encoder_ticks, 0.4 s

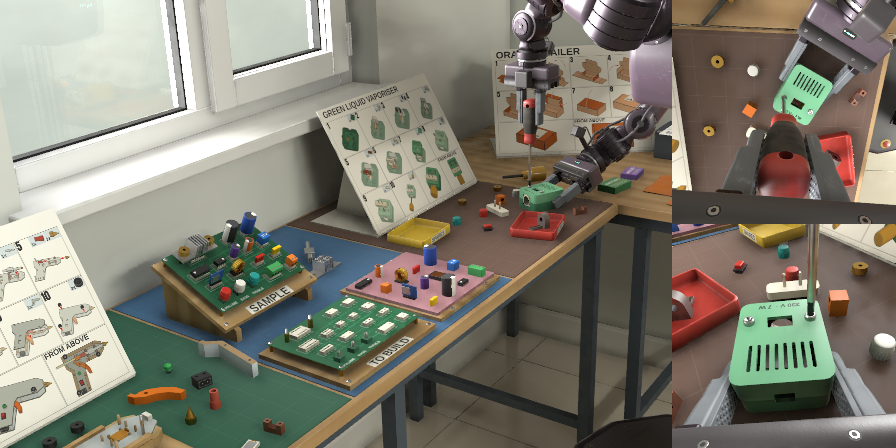R joints 61 46 -120 84 13 26 -125, 455 -69 757, 21 87 -45, 97 -23 -1, 66. L joints 116 -6 -128 83 -53 31 -79, 488 -47 945, -1 1 -100, -98 -18 1, 32. Torso joints 742. Base. Camera -827 1508 1478, 75 -56 -36, -62 -78 -6
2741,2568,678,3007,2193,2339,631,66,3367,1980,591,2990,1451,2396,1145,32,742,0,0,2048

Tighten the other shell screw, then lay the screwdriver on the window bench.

2743,2569,677,3010,2192,2337,629,56,3397,2063,623,3135,1435,2252,1287,27,742,0,0,2048
